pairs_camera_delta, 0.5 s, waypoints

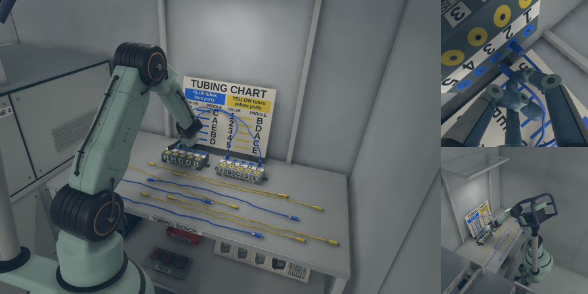R -143 -32 1287, -13 17 98, -16 -98 15, 13, tips 0 28 100, 10 0 143, -6 -1 142. Base. Camera 712, 4 -87 -49

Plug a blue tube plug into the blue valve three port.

position x=-1 y=+2 z=+12 grip=-2 thumb thumb_x=+0 thumb_y=+0 thumb_z=+0 index index_x=-13 index_y=-1 index_z=-7 middle middle_x=+15 middle_y=-2 middle_z=-10 | base forward=+0 left=+0 turn_left=+0.0
